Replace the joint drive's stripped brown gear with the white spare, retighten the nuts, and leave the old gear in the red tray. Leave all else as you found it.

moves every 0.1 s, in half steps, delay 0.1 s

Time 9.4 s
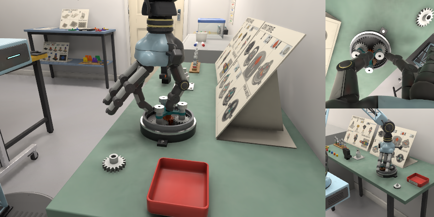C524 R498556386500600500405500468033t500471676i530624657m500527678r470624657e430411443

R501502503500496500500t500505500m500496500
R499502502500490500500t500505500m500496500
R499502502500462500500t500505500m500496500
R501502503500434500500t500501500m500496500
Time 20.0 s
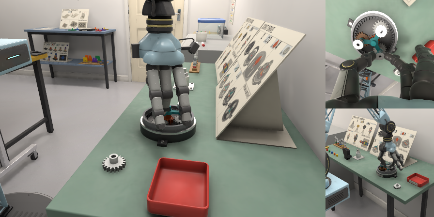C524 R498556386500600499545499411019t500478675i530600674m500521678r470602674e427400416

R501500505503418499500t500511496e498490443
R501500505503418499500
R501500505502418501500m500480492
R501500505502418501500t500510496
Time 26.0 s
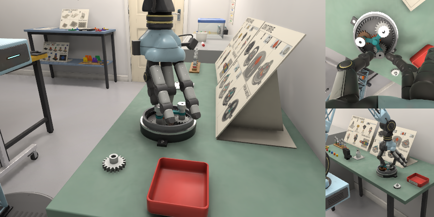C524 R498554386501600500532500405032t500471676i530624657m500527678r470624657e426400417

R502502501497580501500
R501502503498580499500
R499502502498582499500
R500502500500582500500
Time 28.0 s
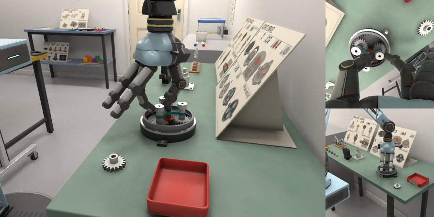C524 R498556386500600500422500438019t500477675i530623659m500520677r470623659e429407435

R500500504502418501500t500533484i500490507m500453471
R501500503503418499500t500531485i500493505m500454472r500492506
R502498504503418499500t500530485i500494504m500455473r500492505
R500498504501418498500t500529486i500492505m500455474r500492505
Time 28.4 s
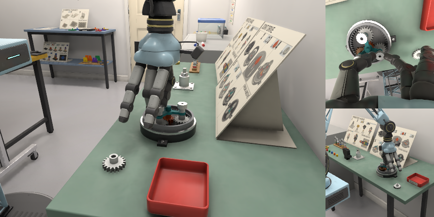C524 R498556386500600500464500407018t500479674i530612667m500520677r470614666e428404428

R501498505500418500500m500456475r500492505
R501498505502418501500t500528487i500494504r500492505
R501500505502418501500i500495503m500457475r500492504
R501498505503418499500t500527488m500457476r500495502
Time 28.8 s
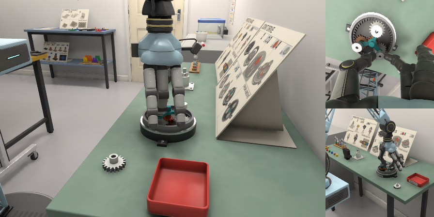C524 R498556386500600499532499405018t500479674i530604672m500520677r470603673e428400417

R501498505503420499500t500526488i500499500m500458477r500497501e498488443
R501500505502420501500i500499500r500496502
R500500507502418501500i500499500m500459478r500496502
R500498507502418501500t500525488i500497501m500460478
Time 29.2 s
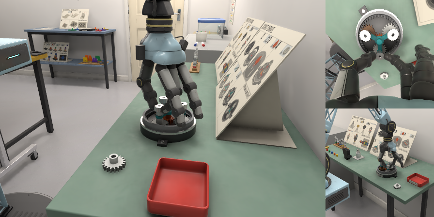C524 R498556386500600500580499440018t500479675i530601674m500520677r470597675e427399409

R500498507502418501500t500525489i500496502m500460479
R500500507502418501500i500496502m500461479
R500498507502418501500i500496502r500499500
R500498507502418501500t500525489
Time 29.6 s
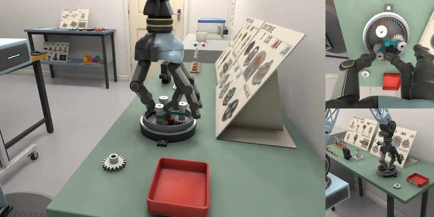C524 R498556385500600500600500497018t500478675i530597676m500520677r470595676e427398401

R500500507502418501500m500462480
R500498507502418501500
R500498507500420500500t500524489m500463481
R499500509500420500500m500464482
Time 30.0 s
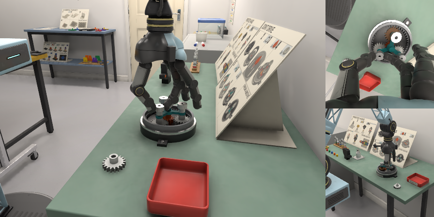C524 R498556385500600500588500548018t500478675i530595676m500519677r470594676e427397395

R499498509500418500500t500523490m500466483
R500498507502418501500m500467483
R499500506502418501500t500523490m500468484
R499500506500418500500e493500452
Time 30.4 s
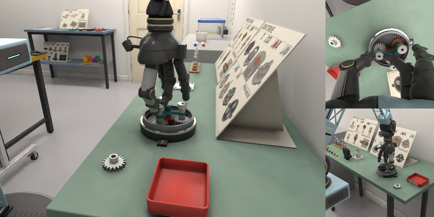C524 R498556386500600500545500589018t500477675i530595676m500518677r470594676e426397388

R499498506500418500500t500522491m500469485
R499498506500418500500
R500498504500418500500
R500498504500420500500t500522491m500471486
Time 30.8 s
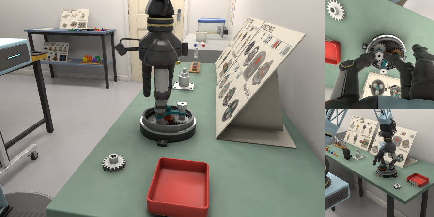C524 R498556386500600500485500599018t500477676i530595676m500518677r470594676e426398381

R501498505500420500500t500521491
R501498505502418501500m500472487
R501498505500418500500
R502498504500424500500
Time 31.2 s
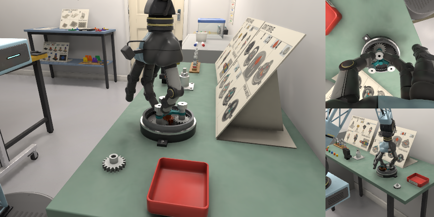C524 R498556386500600500431500573019t500477675i530595676m500519677r470594676e426399373

R501498505500452500500
Rt500520492
Rt500519493m500472487
Rt500518493
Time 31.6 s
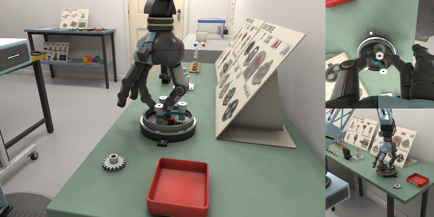C524 R498556386499600500410500543019t500477675i530595676m500519677r470594676e426401368

Rt500514495m500479491
Rt500505498m500493497
R501498505500504500500t500499500m500500501
R501496505500506500500m500501500
R500496504500512500500t500499500
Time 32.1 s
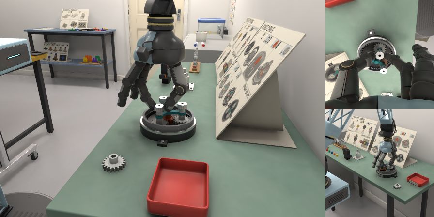C524 R498555386500600500410500545022t500476676i530595676m500522679r470594676e426400368

R499498502500538500500t500499500m500500499
R499500502500566500500t500497500m500502499
R499500502500582500500t500496500m500503500
R499502502499584502500m500503500e493492524
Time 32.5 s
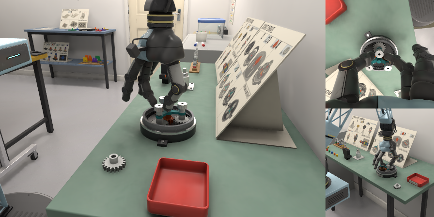C524 R498554386500600500436500577026t500473676i530595676m500523678r470594676e425398373

R499504502499582502500i500502499r500502499
R501504503499582502500i500515491m500502500r500515492
R500502500500582500500i500517491r500520489
R501502503500580500500i500516490r500520488
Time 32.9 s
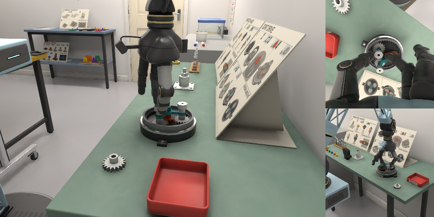C524 R498554386500600501492499600030t500471676i530606671m500525678r470606670e425397381

R500502504497580501500i500515489m500501500r500516489
R501504503497582501500i500512490r500511491
R499502502499582502500i500510492r500507494
R499502502500580500500i500506495r500504496
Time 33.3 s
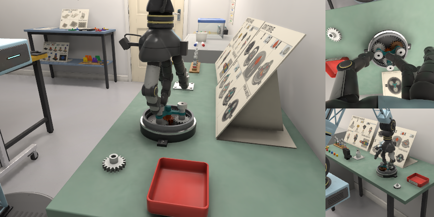C524 R498555386500600500551500586031t500471676i530621659m500526678r470622659e425397389

R501502503500580500500
R501502503499582502500
R499502502497582501500
R499502502498580499500r500501500
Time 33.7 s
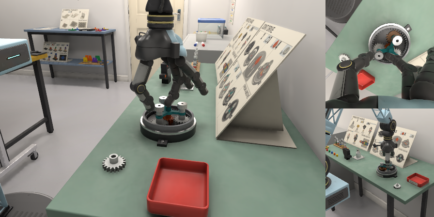C524 R498554386500600501591500542031t500471676i530624657m500526678r470624657e426397396

R501502503500580500500
R501502503499582502500
R501504503499582502500
R500504504498580499500
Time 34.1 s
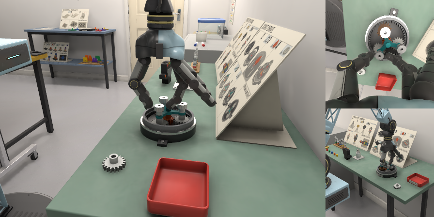C524 R498554386500600501598500482031t500471676i530624657m500526678r470625657e426397403

R499502502498580499500
R499502502497582501500e502504524
R501502503499582502500
R501502503500580500500
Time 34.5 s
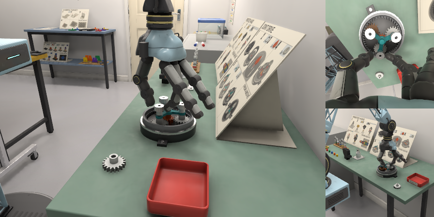C524 R498555386500600500576500435031t500471676i530624657m500526678r470625657e426398409

R500502500498580499500
R499502502497580501500
R500504504497582501500
R501504503498582499500
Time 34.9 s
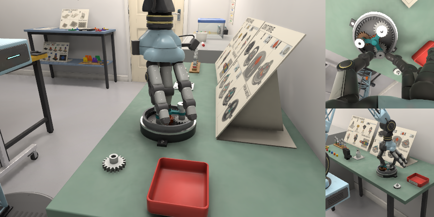C524 R498555386500600500517500402031t500471676i530624657m500526678r470625657e427400419

R501502503498580499500
R501500503500580500500
R501502503500582500500e508514526
R500502500497582501500
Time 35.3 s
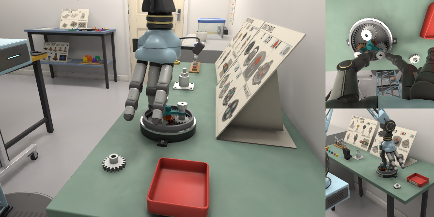C524 R498554386500600500458501409031t500471676i530624657m500526678r470625657e427403427

R501502503497580501500
R501504503500580500500
R499508502500582500500
R499510502497576501500
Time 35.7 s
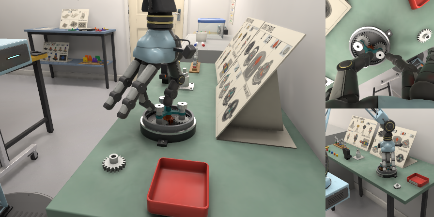C524 R498555386500600501414500450031t500472676i530624657m500526678r470625657e428407437

R501508503497546501500
R501508503499516502500
R500502500500502500500
hold
